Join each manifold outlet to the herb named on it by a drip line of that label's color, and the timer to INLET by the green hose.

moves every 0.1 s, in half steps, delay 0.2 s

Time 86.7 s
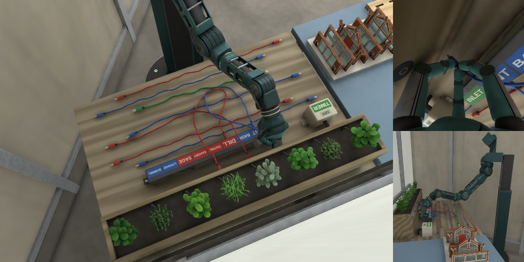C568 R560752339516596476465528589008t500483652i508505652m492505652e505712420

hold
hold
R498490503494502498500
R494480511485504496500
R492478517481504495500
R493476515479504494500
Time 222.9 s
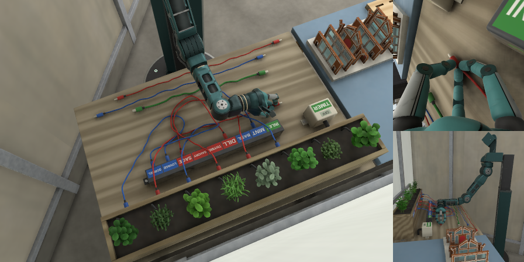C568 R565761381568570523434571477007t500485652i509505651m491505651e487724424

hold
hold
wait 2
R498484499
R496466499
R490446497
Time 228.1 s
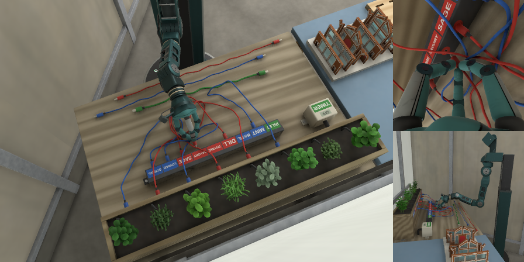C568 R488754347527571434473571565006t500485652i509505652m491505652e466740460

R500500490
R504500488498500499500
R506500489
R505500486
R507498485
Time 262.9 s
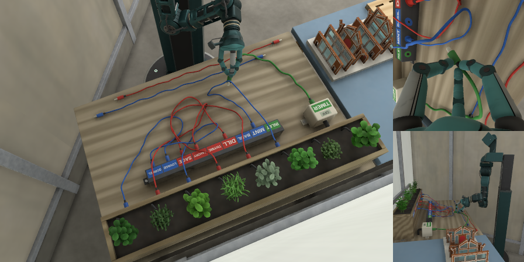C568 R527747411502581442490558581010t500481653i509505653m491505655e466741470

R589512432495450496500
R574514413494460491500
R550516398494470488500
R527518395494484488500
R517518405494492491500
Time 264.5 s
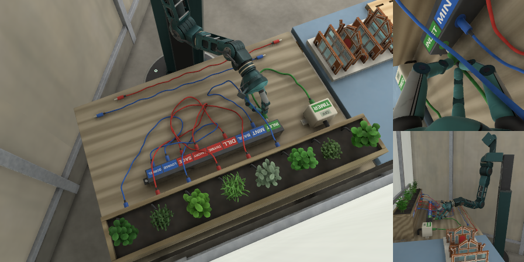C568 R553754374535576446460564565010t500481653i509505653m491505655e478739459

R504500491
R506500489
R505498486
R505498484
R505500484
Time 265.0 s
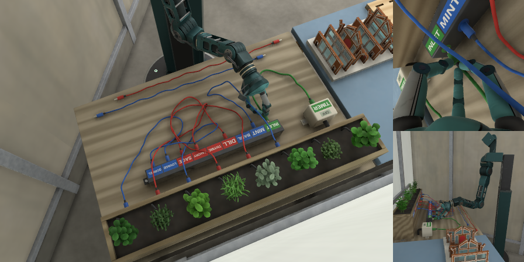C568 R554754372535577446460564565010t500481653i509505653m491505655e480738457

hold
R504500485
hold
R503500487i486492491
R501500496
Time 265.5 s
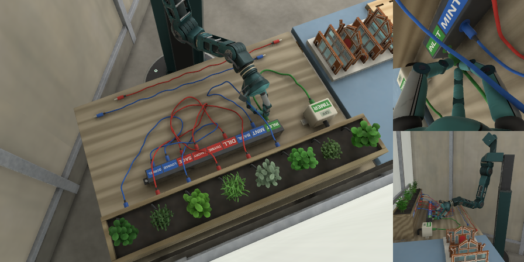C568 R554754372535577446459564566011t500481653i509505652m490506655e480738456

R498502503
R494502511
R492500517m513492494
Rm515491493
R498500509m516491492
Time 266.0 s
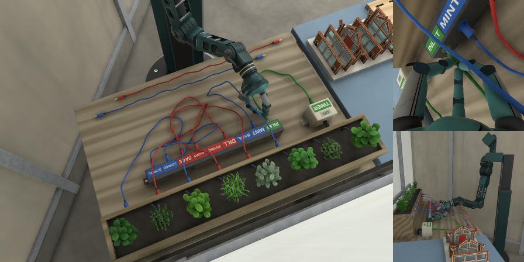C568 R554754372534577446460564565010t500481653i509505652m490506655e479739458

Rm517490492
Rm518490492
R501500498m518489491
R502500497498502499500
R506504495
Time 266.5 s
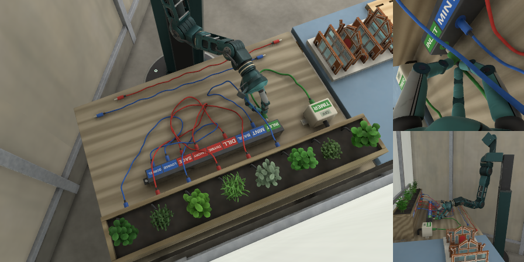C568 R553754374535576446460564565010t500481653i509505653m491505656e478739459

R508504493498502499500
R507502490500502500500
R504500488
R503500487
R501498488
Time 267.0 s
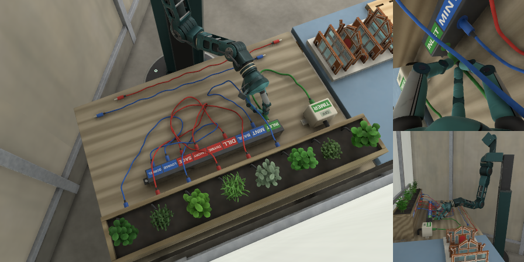C568 R555754373534576445461565565010t500481653i509505653m491505657e479739458

R503498490
hold
hold
R504500488
R505500486
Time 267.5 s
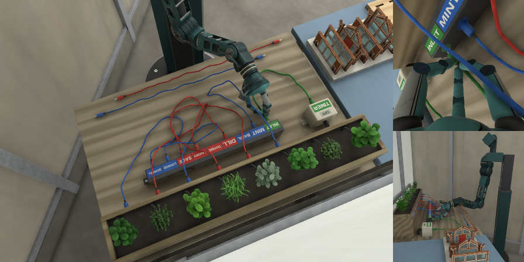C568 R555755372534576445461564566010t500481653i509505653m491505657e480738457

R505500484
R507500480
hold
R506498482
hold
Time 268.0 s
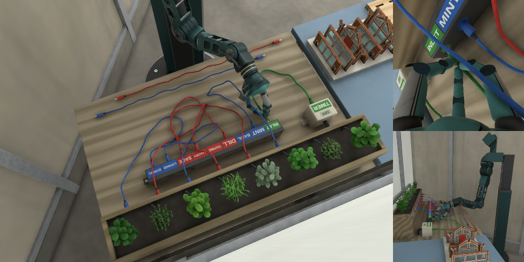C568 R555755372534577445461564566010t500481653i510505653m491505657e481738457

hold
R500500493
R496500502
R496500509
R495500514
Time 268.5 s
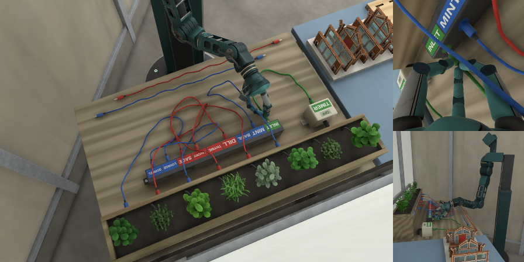C568 R555754372534576445461564566010t500481653i509505652m491505657e481738457

R497500513
hold
hold
R500500500
hold
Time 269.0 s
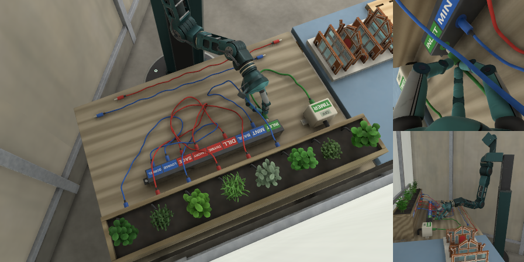C568 R554754374534576444461565565010t500481653i509505652m491505657e479739459

R501498496500498500500
R502498491500496500500
R504498485
R505500484
R503500487
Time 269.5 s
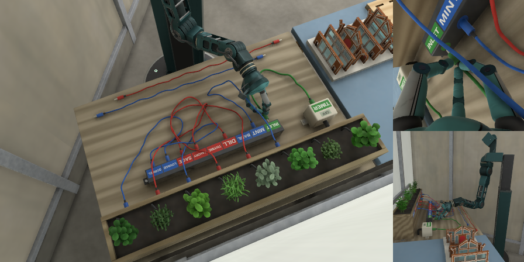C568 R554754373535576445460565565010t500481653i509505652m491505657e479739458

hold
hold
hold
R504500491
R504500488
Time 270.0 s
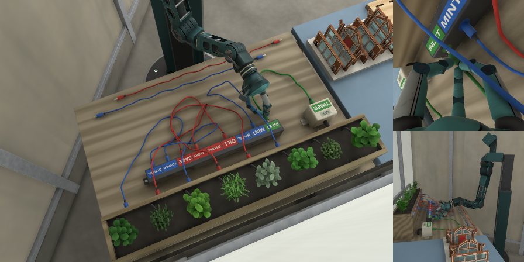C568 R555754372535576446460565565010t500481653i509505652m491505657e480738457

R505500486
R506500482
hold
hold
hold
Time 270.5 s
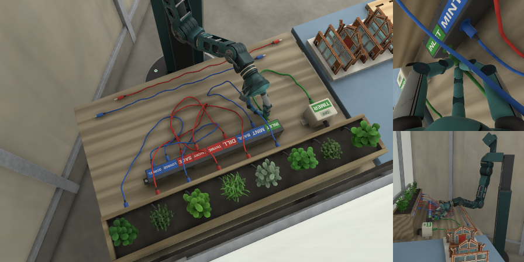C568 R555754372535577446460564565010t500481653i509505652m491505657e480738457

R500500493
R499500502
R496500509
R495500514
R495500514
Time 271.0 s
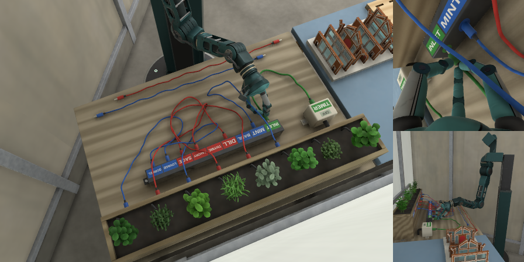C568 R555754372535576446460565565010t500481653i509505652m491505657e480738457

hold
R500500503
hold
hold
hold
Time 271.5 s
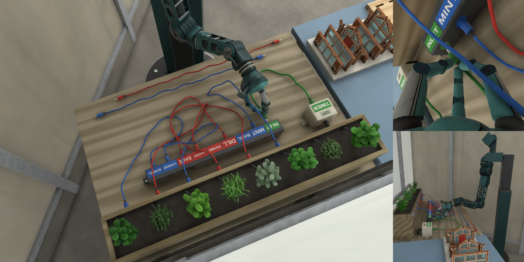C568 R554754374535576445460565565010t500481653i509505652m491505657e478739459

hold
hold
hold
R498500499
hold
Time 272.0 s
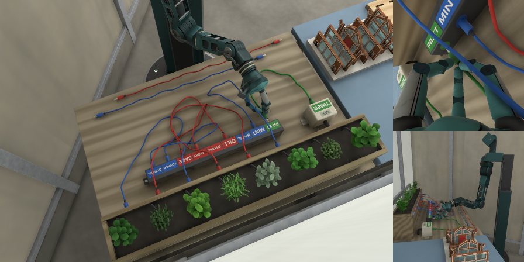C568 R554754374535576445460565565010t500481653i509505652m492505657e478739459

hold
hold
hold
hold
hold
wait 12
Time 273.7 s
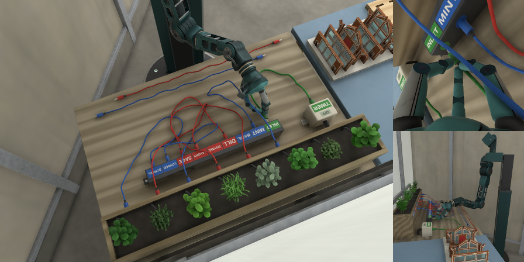C568 R554754374535576445460565565010t500481653i509505652m492505657e478739459

hold
R502496497506498502500
R503492492509496504500
R503492492
hold
R500500500
hold
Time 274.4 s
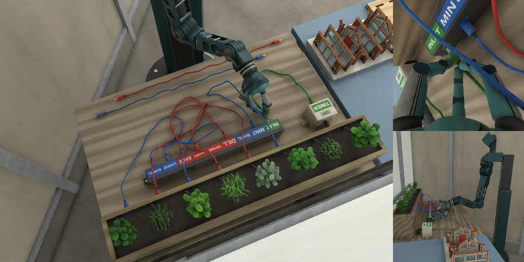C568 R554753373534579449458562566010t500481653i509505652m492505657e480738457

hold
R501500498
R501498496498498499500
R502498494
R502500491
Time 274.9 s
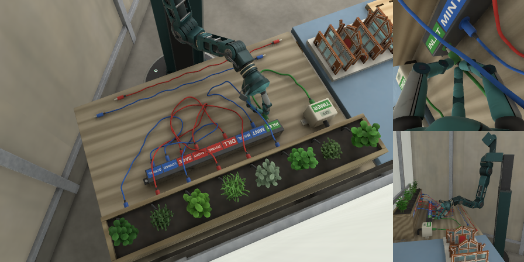C568 R554753373534579449458562566010t500481653i509505652m492505657e480738456

R504500488
R505500486
R506498489
hold
hold
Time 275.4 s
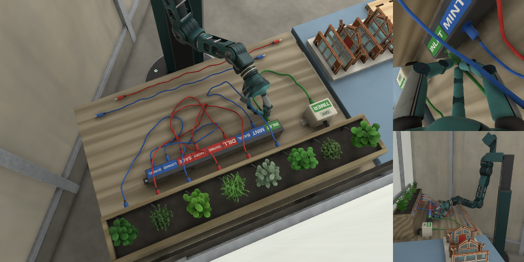C568 R555753371535579449457562566010t500481653i509505652m492505657e481738455

hold
R506500479
R507500468
R508500466
R509496469
R511496466
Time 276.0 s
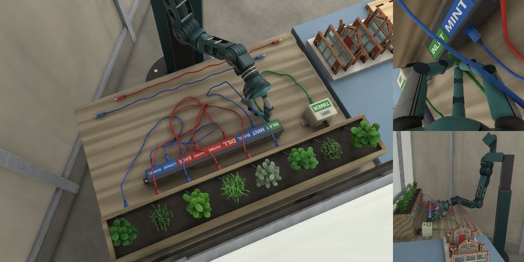C568 R555754369535579450457561566010t500481653i509505652m491505657e482737454

R512496461
hold
R512496464
R511496476492500497500
R508494486
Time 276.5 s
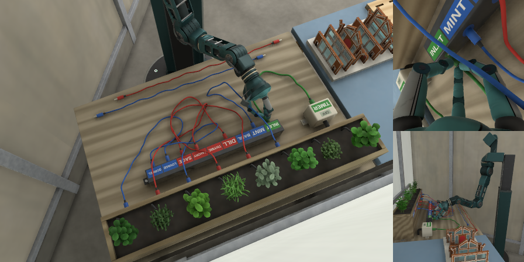C568 R555754369534580451457560568010t500481653i509505651m492505657e483737452

R506494492
R505494494
hold
hold
R506496492
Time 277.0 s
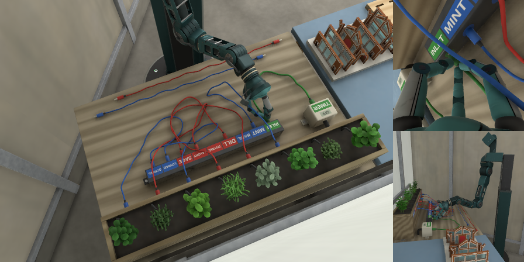C568 R555754369535579450457561567010t500481653i509505651m492505657e482737454

hold
hold
hold
R502496497t500504500i504503501m504498494
R501498498498502499500t500501500i508505501m491505494
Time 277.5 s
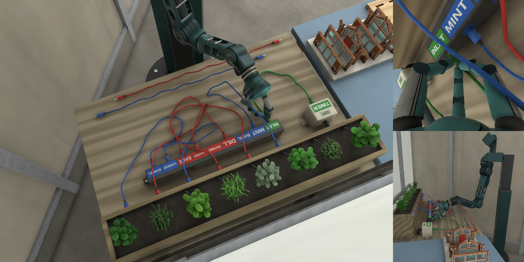C568 R556753369535579449458562566010t500481653i509505652m492505657e482737454

R500504500492512497500i509505501m489506493
R500512500488522496500i506503501m489507499
R502514504484528495500i501501500m495503502
R503512502482526494500m500500503
R502508501488518496500
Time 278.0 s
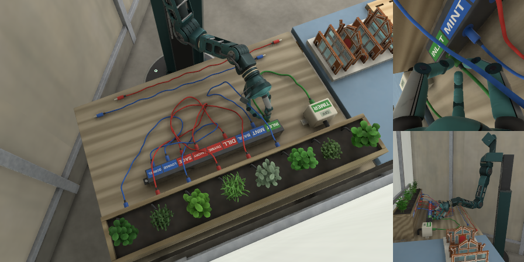C568 R556754369532576443464565567021t500482653i517510653m484509650e482738456

hold
hold
hold
R498500499
hold
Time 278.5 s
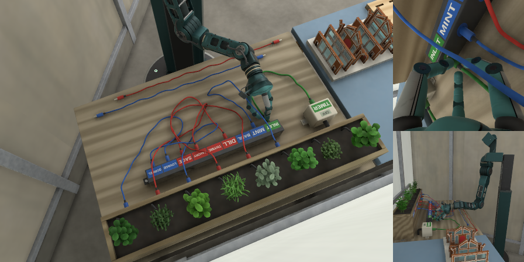C568 R556755369526570433474572565021t500481653i517510652m484509653e483738457

R497500498
R494500498
hold
hold
hold
Ri486492496m515491494
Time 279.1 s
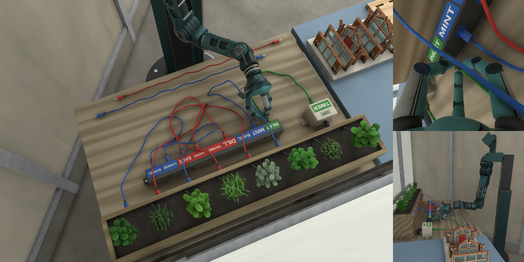C568 R555755369526570433474572565021t500481653i517510652m484509653e483738457

Ri484491494
Rm514492494
Ri486492493m520488489
Ri483490490m522487487
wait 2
Ri483490490
hold
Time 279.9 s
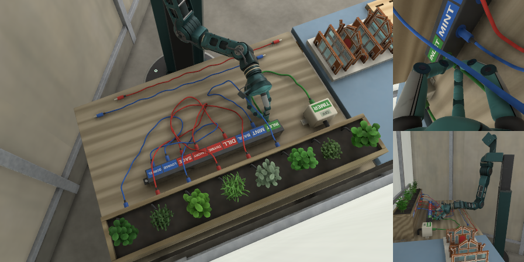C568 R555755369526570434474572565011t500481653i510506652m490506653e483738457

hold
R504496488
R509492482
R508492476498500499500
R509494472
R509500472
R509498472
R509498472
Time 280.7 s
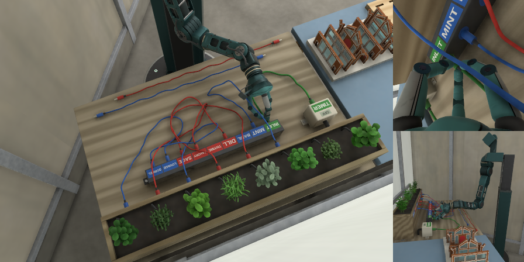C568 R556755368526570434474571565011t500482653i510506652m490506652e484737456

hold
R503500490
R500498500
R499498504
R498498506
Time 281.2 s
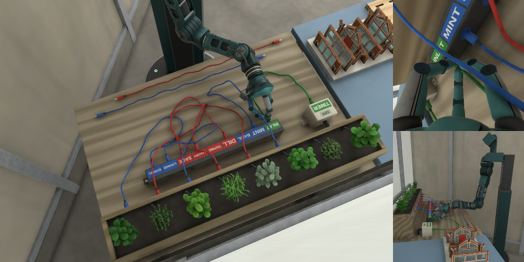C568 R556754367527570434474571565011t500482653i510506652m490506652e484737456

R496498505
R499498504
hold
hold
R501498498t500501500i506503500m494504500
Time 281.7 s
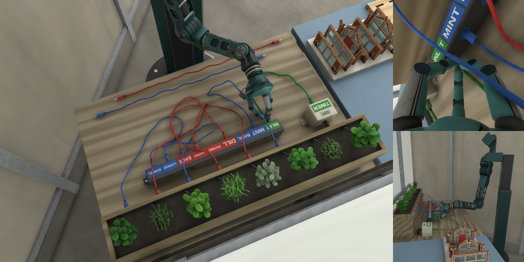C568 R556754368527570433474572565011t500482653i510506653m490506653e484738456

R502498494i507504499m493504499
R502492497i507504499m492505499
R499486504m495503500
R495470519500498497500i500500501m499500501
R491454531496498495500m502499501
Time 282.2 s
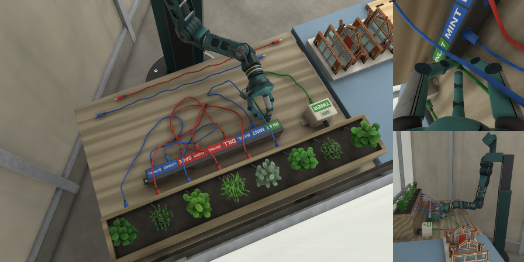C568 R557753367527570433474572565020t500483653i516509652m484509652e484737456

R491426538493500487500m502499500
R487406540487502480500
R464402538485506476500
R436414531487510477500
R403446519492518484500
